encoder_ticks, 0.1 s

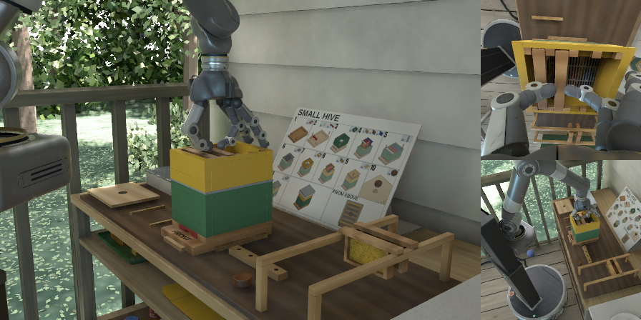R joints 53 23 29 115 -29 54 6, 476 -228 218, -1 0 -100, 81 -58 -1, 12, tips 0 -20 158, 30 117 163, 0 16 160, -30 116 163. Torso joints 796. Base. Camera -542 -611 445, 93 30 -23, 30 -95 0
2653,2312,2373,3357,1713,2657,2114,12,0,-20,158,30,117,163,0,16,160,-30,116,163,796,0,0,2048

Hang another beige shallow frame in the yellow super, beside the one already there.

2652,2313,2373,3356,1713,2659,2114,20,0,-24,158,30,117,164,0,20,160,-30,115,164,796,0,0,2048
